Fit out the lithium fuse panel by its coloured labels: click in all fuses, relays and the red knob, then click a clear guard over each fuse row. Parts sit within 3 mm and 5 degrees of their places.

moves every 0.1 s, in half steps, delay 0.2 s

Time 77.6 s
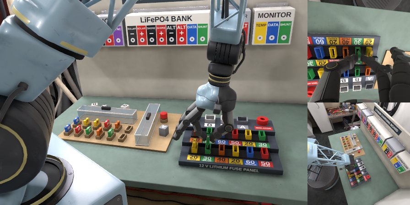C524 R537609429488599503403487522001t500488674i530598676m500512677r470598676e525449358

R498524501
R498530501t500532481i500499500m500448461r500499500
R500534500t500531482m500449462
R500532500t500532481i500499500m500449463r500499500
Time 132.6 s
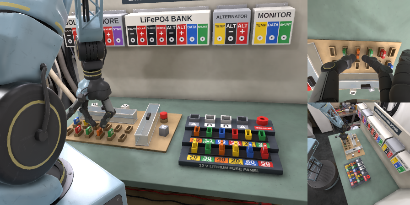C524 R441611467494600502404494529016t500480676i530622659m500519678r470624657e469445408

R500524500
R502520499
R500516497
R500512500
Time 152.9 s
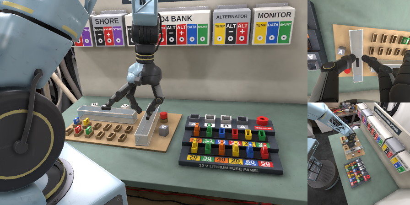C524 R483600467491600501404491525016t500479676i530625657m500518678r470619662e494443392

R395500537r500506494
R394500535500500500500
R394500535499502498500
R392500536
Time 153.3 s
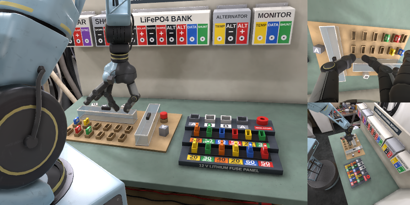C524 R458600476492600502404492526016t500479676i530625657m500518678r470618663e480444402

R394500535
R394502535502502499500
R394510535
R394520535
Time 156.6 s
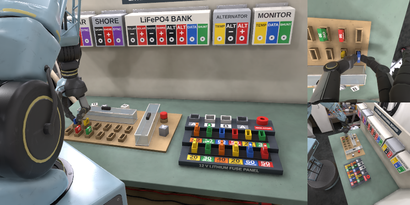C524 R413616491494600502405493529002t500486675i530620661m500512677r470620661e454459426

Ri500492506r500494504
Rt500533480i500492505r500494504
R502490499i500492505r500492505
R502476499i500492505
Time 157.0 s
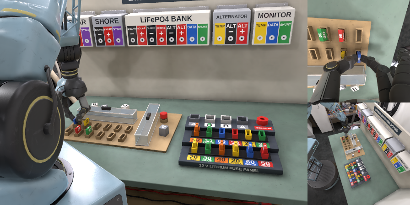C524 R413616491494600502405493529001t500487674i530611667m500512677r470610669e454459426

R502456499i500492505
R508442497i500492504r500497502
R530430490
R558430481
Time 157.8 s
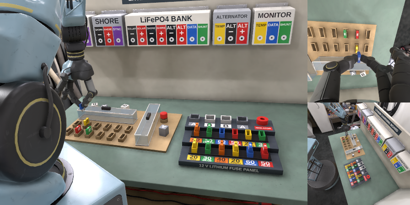C524 R426598487494600502404493529001t500487674i530596676m500512677r470601674e461447413

R608492464501498502500r500498501
R608498464
R609500462
R606500465498500501500
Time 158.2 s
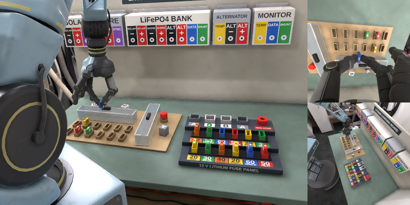C524 R447595480492600503404492527001t500487674i530594676m500512677r470601674e472442403

R606500465
R608500464498498501500
R608500464
R609500465501498502500
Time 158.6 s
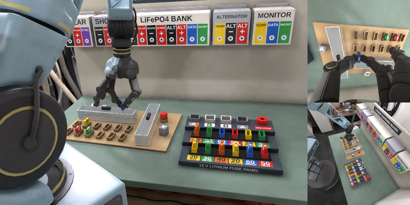C524 R472595471491600502404491526001t500487674i530594676m500512677r470600674e487440393

R608500464
R608498464
R606500465500500500500
R608500464498498501500
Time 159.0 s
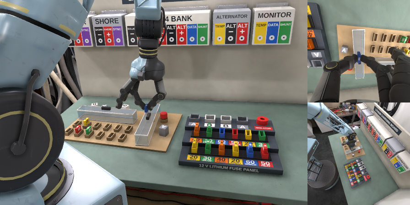C524 R491595465490599503404490525001t500487674i530594676m500512677r470600674e495441387

R608500464
R608500464500498500500
R606500465
R608500464501500502500
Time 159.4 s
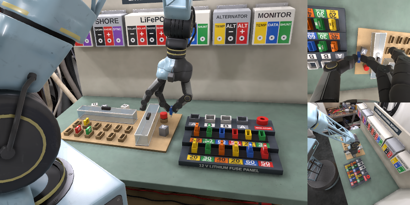C524 R515595457489599502404489524001t500487674i530594676m500512677r470600674e507443377

R609500465
R606502465501498502500
R590506470500498500500
R572510476
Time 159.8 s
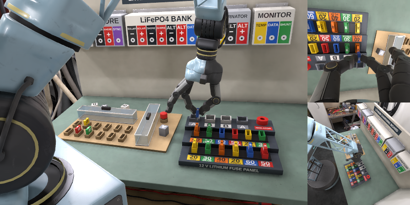C524 R535595450488599503404488524001t500487674i530594676m500512677r470600674e515445371

R544516485
R524518492
R509514496
hold
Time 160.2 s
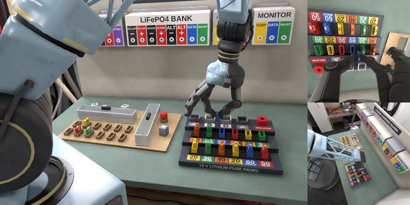C524 R547597446488599503404487523001t500487674i530594676m500512677r470600675e522449367

hold
hold
hold
R509506498500498500500
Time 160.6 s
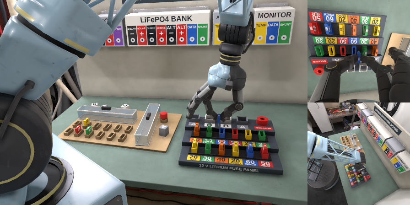C524 R548599445488599503404488523001t500487674i530594676m500512677r470600675e523450367

R518512497500496500500
R518518497500496500500
R512518499
R503520500
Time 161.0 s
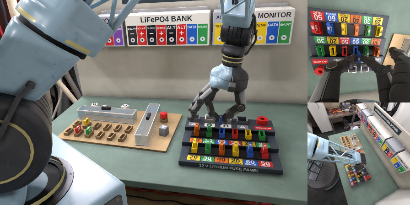C524 R551601445488599502403488521001t500487674i530594676m500512677r470600675e525452367

R500520500
R500520500
R500520500
R500522500
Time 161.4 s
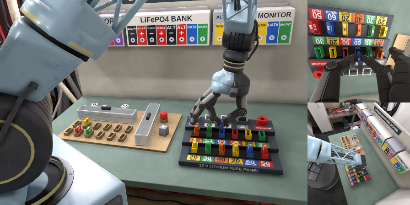C524 R551604445488599502403488521001t500487674i530594676m500512677r470600675e527454368

R499526498
R500532500
R499536498
R498532501
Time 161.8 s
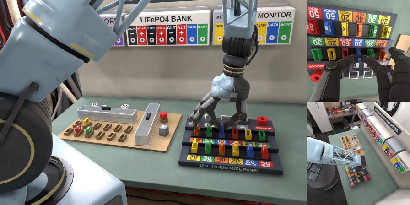C524 R551608445488599502403488521001t500488674i530594676m500512677r470600675e529456370

R497526500
R498514501
R497502500
R498498501
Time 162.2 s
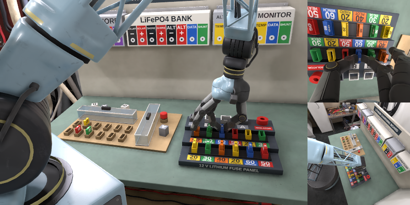C524 R552609445488599503403488521001t500488673i530594676m500513676r470600675e529457370

R498496501
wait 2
Rt500518491m500471485
Rt500501500m500499500
Rt500499500m500500501
Rm500501500
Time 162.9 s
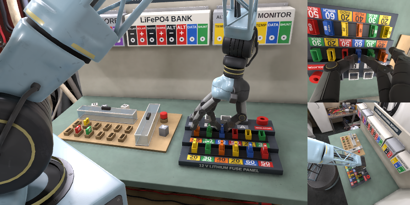C524 R551608445488599502403488521002t500487674i530594676m500512677r470600675e528456370

Rt500500499
Rt500500499i500502499m500501499r500502499
Rt500498499i500504498m500502499r500503498
Rm500503499
Rt500498500m500502500
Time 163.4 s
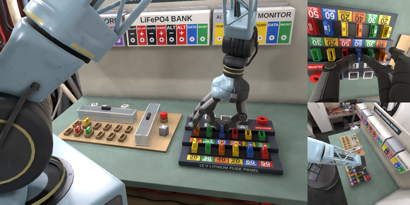C524 R551608445488599502403488521008t500484675i530595675m500515677r470601674e528456370

Rt500499500m500501500
Rt500499501i500510495r500509495
Rt500498501i500514492m500501501r500515490
R500494500t500497501i500520488r500515490
R500482500t500498501i500514491r500511491
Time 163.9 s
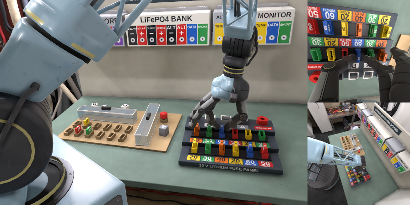C524 R551608445488599502403488521011t500482674i530599673m500517677r470604672e528456370

R490468500t500498501i500510493r500509493
R472460503i500508494
R444464512
R416476518499500498500r500505496
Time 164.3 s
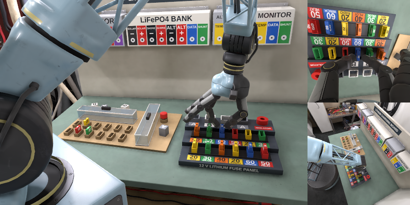C524 R551605445488599503403488521015t500480675i530618662m500518678r470619662e527454369

R397490523499502498500i500501499
R390496523e444470535
R391498522500502500500e444474535
R390500523i500502498e447478533
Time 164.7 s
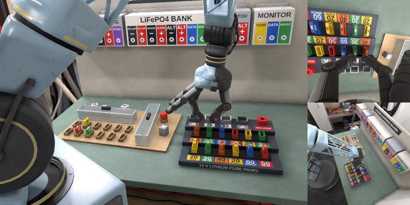C524 R536600448489599502403489522015t500480676i530624657m500518678r470624658e518448371

R391500522499502498500e450482530
R391500522
R390500523
R390500523500502500500
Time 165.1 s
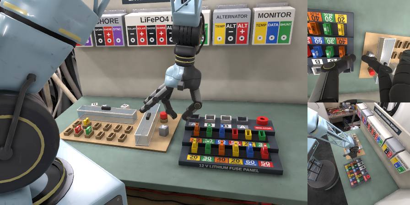C524 R511600453490600502403490523015t500480676i530623659m500518678r470625657e504442380

R390500523
R391498522500502500500
R391498522500502500500
R390500523
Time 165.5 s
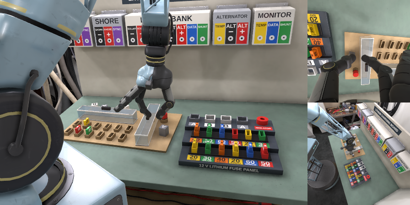C524 R488600458491600502404491525015t500480676i530623659m500518678r470625657e493440387

R390500523499502498500
R390500523
R390500523
R391500522500502500500
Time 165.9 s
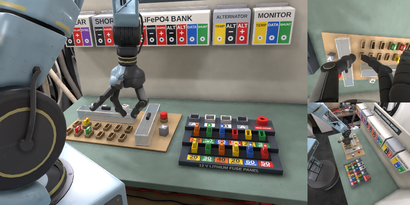C524 R466600463492600502404492526015t500480676i530623659m500518678r470625657e481439394

R391500522
R391502522502502499500
R391510522
R391518522500502500500
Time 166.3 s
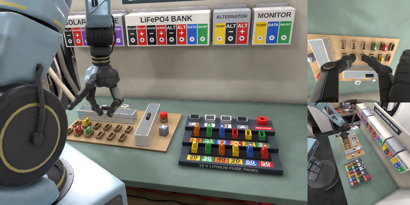C524 R447600467493600501404493527015t500480676i530623659m500518678r470625657e472439399

R406530518
R431540515500500500500
R459542509502500499500
R481536504
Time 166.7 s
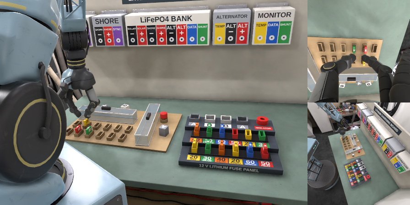C524 R425603472494600501404493529015t500480676i530623659m500518678r470625657e460443407

R493522500
R500510500500500500500
hold
hold
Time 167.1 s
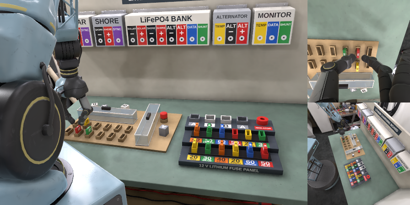C524 R419611473494600502404494529015t500480676i530623659m500518678r470625657e455447414

hold
R502508499
R500518497
R499524498
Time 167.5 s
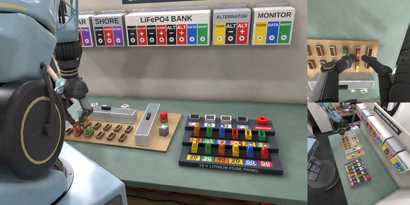C524 R419611473494600502404494529015t500480676i530623659m500518678r470625657e455448414

R500520500
R500516500
R502512499
hold
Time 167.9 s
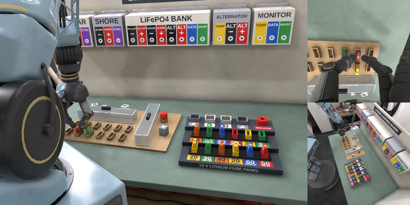C524 R419615473494600502404494529015t500480676i530623659m500518678r470625657e454450416

hold
R500500500t500502500i500502498m500498500
Rt500505500m500495500
hold
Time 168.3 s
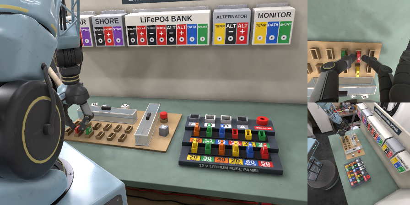C524 R419616473494600502404494529015t500480676i530623659m500518678r470625657e454450417

Rt500505500m500495500
Rt500505500m500495500
Rt500506498m500490496r500499501
Rt500519490i500499500m500469483r500495504
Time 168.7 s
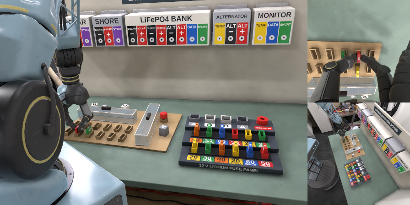C524 R419616473494600502404494529007t500484676i530622660m500514678r470625657e454451417

Rt500531481i500496503m500453467r500493506
Rt500535478i500493506m500449461r500493506
Ri500494505r500492506
Ri500495503m500449462r500492506
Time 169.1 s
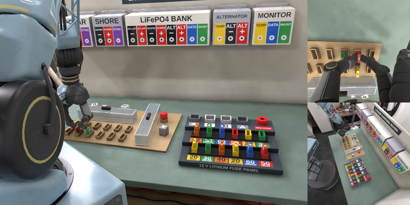C524 R419617473494600502404494529002t500487675i530615666m500512677r470619662e454451417

Ri500496503r500492506
R500498500i500497502r500492505
R500488500t500533480r500492505
R500476500
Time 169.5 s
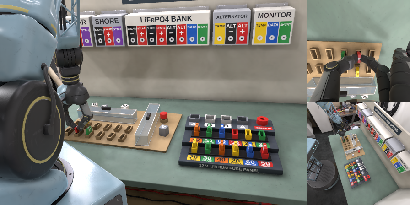C524 R419616473494600502404494529001t500487674i530608670m500512677r470610669e454451417

R502456499r500493504
R510442497i500499501r500494503
R532430493
R559432488r500496502
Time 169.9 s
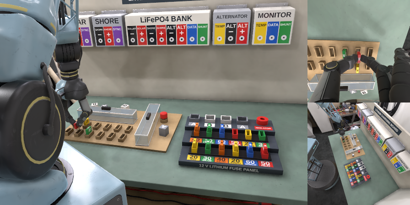C524 R420610473494600502404494529001t500487674i530608670m500512677r470603673e455448415

R582444483500500503500i500500499r500496502
R599460478
R609476478500498503500
R610486477
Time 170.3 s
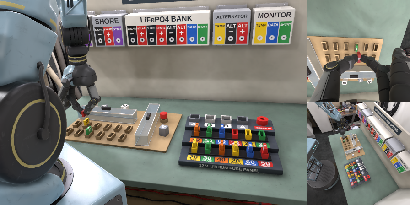C524 R432598470494600502404493529001t500487674i530605672m500512677r470598675e462440403

R610494477
R610496477
R609500475501498502500
R612500476e551498469
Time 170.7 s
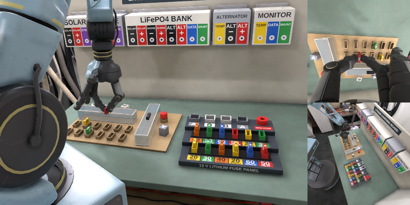C524 R455595466493600502404492528001t500487674i530602674m500512677r470596676e475437394

R612500476e547500469
R610500477498500501500e548504471
R610500477e553508470
R612500476500498500500e553508470
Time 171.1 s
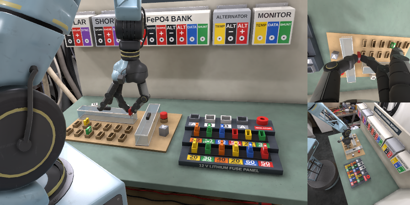C524 R477595461491600503404491527001t500487674i530602674m500512677r470596676e486436387

R610500477e551510469
R610500477500498500500e550512470
R610500477e550514470
R610500477501500502500e550514470
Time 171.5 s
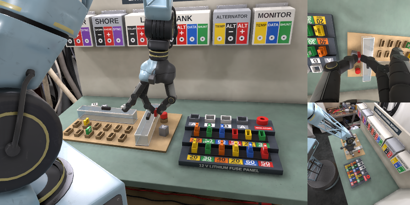C524 R500595456491600502404490525001t500487674i530602674m500512677r470596676e497438381

R610500477501500502500
R612500478
R609502478500498500500
R609502478500498500500
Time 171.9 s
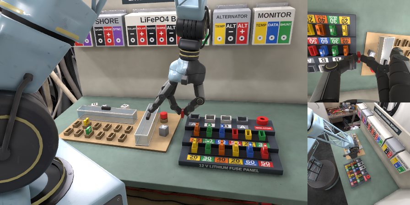C524 R522595451489599503404489525001t500487674i530602674m500512677r470596676e507441374

R610500477500498500500
R608500476
R593504480500498500500
R574510485
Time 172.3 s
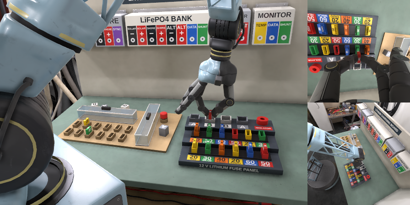C524 R544595446488599503404488523001t500487674i530602674m500512677r470596676e518446369

R548516491500500500500
R526520495i500506496m500448461r500498500
hold
R502506499
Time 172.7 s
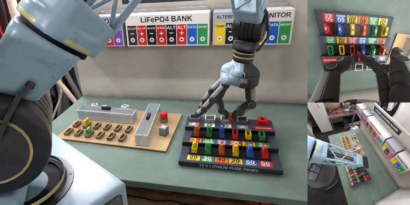C524 R558597443487599502403487523001t500487674i530602674m500512677r470596676e525451366

hold
hold
hold
R509506498
R518512497501500502500
